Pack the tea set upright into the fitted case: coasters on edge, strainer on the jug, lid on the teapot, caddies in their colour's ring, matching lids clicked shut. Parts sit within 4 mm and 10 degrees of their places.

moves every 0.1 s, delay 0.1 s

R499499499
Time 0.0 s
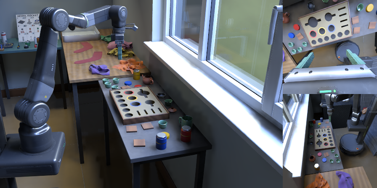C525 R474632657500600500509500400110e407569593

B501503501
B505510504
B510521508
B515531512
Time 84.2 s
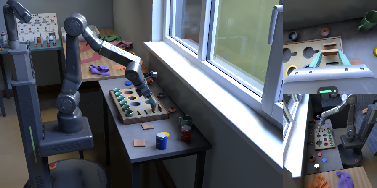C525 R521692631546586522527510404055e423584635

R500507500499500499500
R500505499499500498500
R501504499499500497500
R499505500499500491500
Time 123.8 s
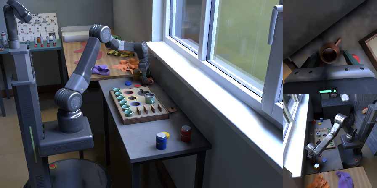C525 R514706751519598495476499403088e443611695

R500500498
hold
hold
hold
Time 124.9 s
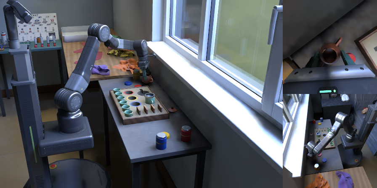C525 R512698745519598495473500404072e439603687

R493483449499509500500
R493487448499509500500
R494490447500509500500
R494493447500510500500
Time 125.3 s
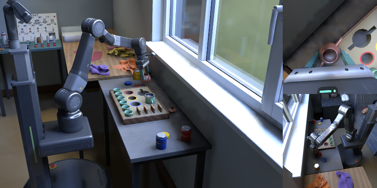C525 R510692723518598492461500408072e433594673

R494495447500510500500
R494500447500509500500
R494504451499508500500
R496508466499506500500
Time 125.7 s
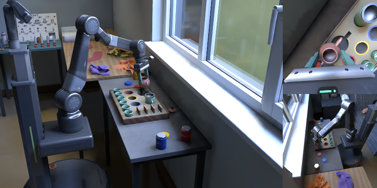C525 R508691700517598490448500414072e429589661

R498509482
R499506493
hold
hold
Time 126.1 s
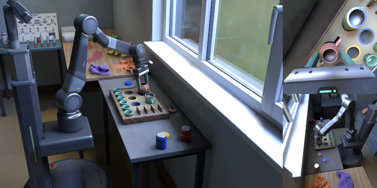C525 R507695692517598489445500416072e429589660

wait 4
R499499500
hold
hold
hold
R500504499500501500500
R499509499
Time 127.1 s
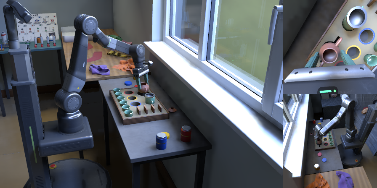C525 R507695693517598489445500417072e430589661

R499512499
R499512500
R499511500
R500510499
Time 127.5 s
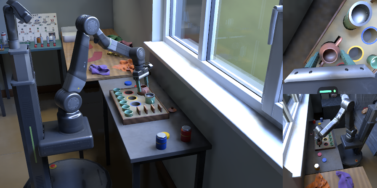C525 R507700693516598488444499417072e432590663

R500508499
R499505499
R499502500
hold
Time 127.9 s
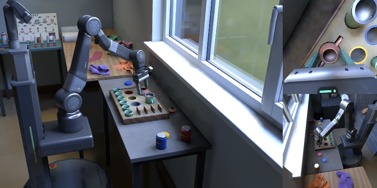C525 R507704693516598488444499417072e433591664

hold
R499499499500500500512
hold
hold
hold
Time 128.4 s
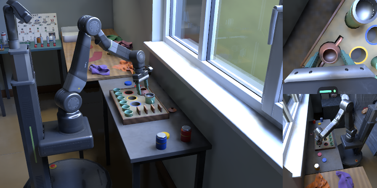C525 R507704693516598488444499417082e433591664

hold
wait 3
R500491499
R500479499
R503466495500499500500
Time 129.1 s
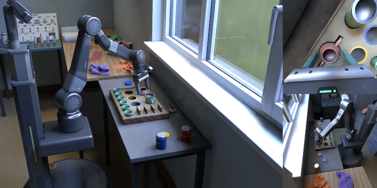C525 R507701693516598488444499417084e431590662

R509458488500497500460
R519467476500492500460
R529482465500487500460
R534494460500485500460
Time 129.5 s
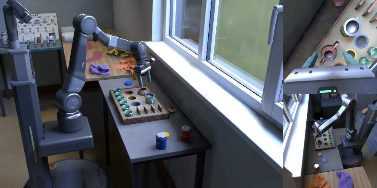C525 R513687685517598490452499412065e430588655

R534501459500485499478
R534507459500485499500
R534509460500485500500
R533513461500485500500
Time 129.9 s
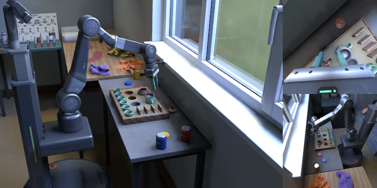C525 R529688667519598495473500404032e439590651

R532516461499485499500
R532519464499485499500
R529522468500486500500
R520520478500491500500
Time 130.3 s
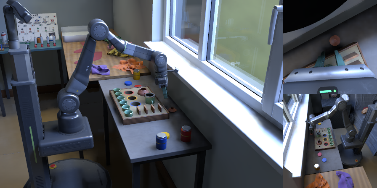C525 R544696651520598499496500400032e452596647

R510514489500496499500
R503506497
hold
R499499500
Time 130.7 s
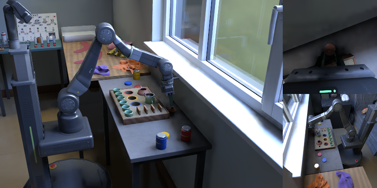C525 R548701647520598501502500400032e456598647

hold
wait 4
R499499501
hold
hold
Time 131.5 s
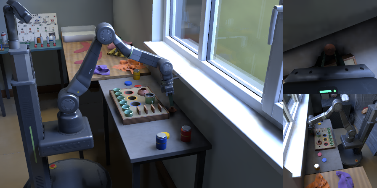C525 R548701647520598500502500400032e456598647

hold
R500507501
R502515501499499501500
R503517501
R502514501500500500474
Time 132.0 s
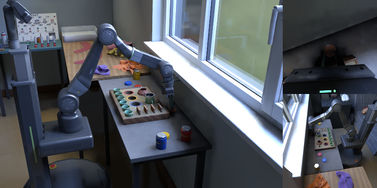C525 R549707647519598500503499400032e459600648

R500508500
R500503500
hold
hold
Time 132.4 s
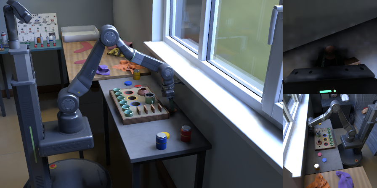C525 R550709648520598500502499400014e460601648

hold
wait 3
R497490500
R495480500
R489467505
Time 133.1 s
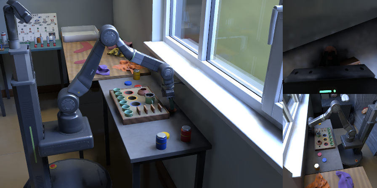C525 R549706648520598500502499400013e458599647

R482458511
R475459520
R470468527
R468477534
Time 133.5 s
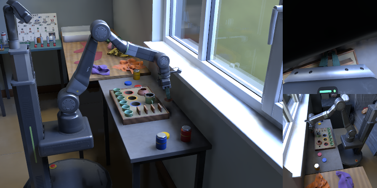C525 R540690654520598500502499400013e444592648

R466483537
R465490539
R465495540
R466499540
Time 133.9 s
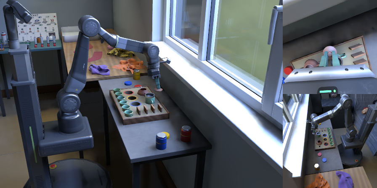C525 R525684670520598499502499400013e431588651

R467503540
R468510539
R470514535
R480515524
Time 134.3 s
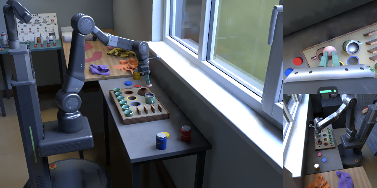C525 R511687688520598499502499400013e425586654

R490513512
R496508504
hold
hold
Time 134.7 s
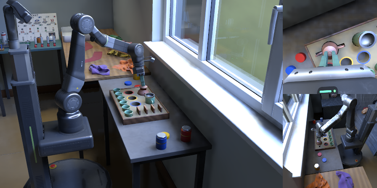C525 R507692693520598500502499400013e425587656

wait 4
R500500499
R500500498
hold
hold
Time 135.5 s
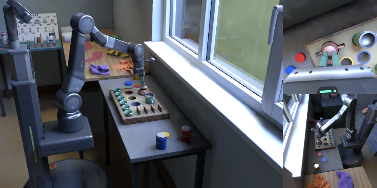C525 R507692692520598500502499400013e425587656

hold
R500502500
R500504501
R499506500
R499507500
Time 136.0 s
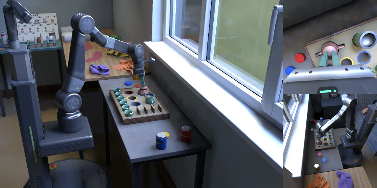C525 R507693693520598500502499400013e426587656

R499506499
R500504499500500500513
hold
R499500500
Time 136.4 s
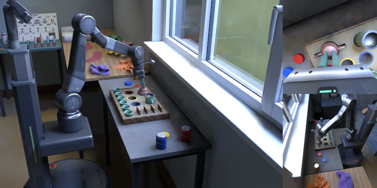C525 R507696693520598500502499400013e427588657

hold
hold
hold
hold
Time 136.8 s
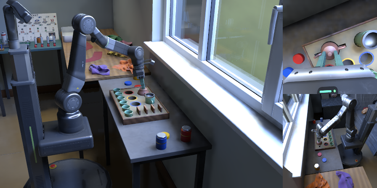C525 R507696693520598500502499400026e427588657

hold
R500490500
R499480503500499500500
R496473517500498501500
R495471534500497502540
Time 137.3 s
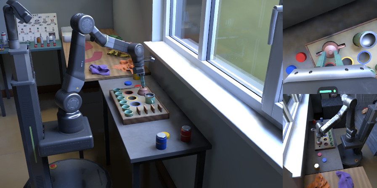C525 R506688696519598500504499400026e425587656

R493477546500496503500
R492487552499495504500
R491494554499495504500
R491497554500495504500
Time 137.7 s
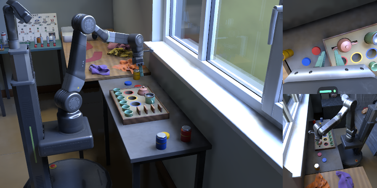C525 R503681718514599500511498401052e427590665

R492499553500495504500
R492501554500495504500
R491503554500495504500
R491505553500495503500
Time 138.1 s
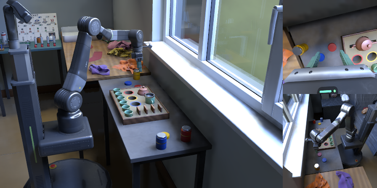C525 R499682742508600500518498402066e432597680

R492507552501495503500
R492509552501495504500
R492512550500495504500
R492515546500496503500
